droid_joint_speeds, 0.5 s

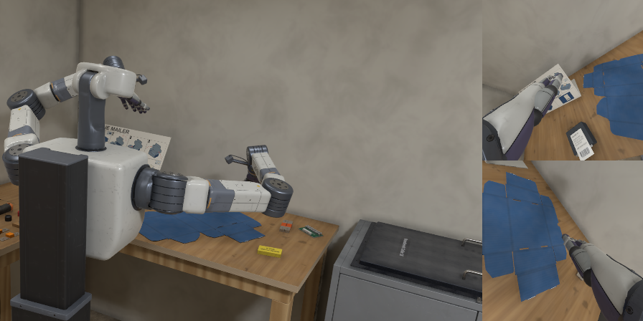R joints 79 48 -70 77 71 -72 15, 668 -310 985, -14 -6 -99, 97 21 -15, 28, tips 55 104 75, 26 140 101, 4 153 102, -17 145 97, -39 120 89. L joints 112 38 -74 94 78 -97 54, 576 160 1251, 0 0 -100, -100 0 0, 30, tips 55 -104 74, 26 -144 97, 5 -153 102, -17 -145 98, -40 -120 89. Torso joints 688. Base. Camera -1101 -705 1630, 94 24 -26, 27 -96 10

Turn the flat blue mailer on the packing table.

[-0.01, -0.01, -0.05, -0.07, 0.02, -0.18, 0.40, 0.71, 0.000, 0.000, 0.000, 0.000, 0.000, 0.000, 0.000, 0.000, 0.000, 0.000, 0.000, 0.000, 0.000, 0.000, 0.000, -0.01, 0.00, 0.00, 0.01, 0.00, 0.00, 0.00, 0.69, 0.000, 0.000, 0.000, 0.000, 0.000, 0.000, 0.000, 0.000, 0.000, 0.000, 0.000, 0.000, 0.000, 0.000, 0.000, 0.003, 0.000, 0.000, 0.000]
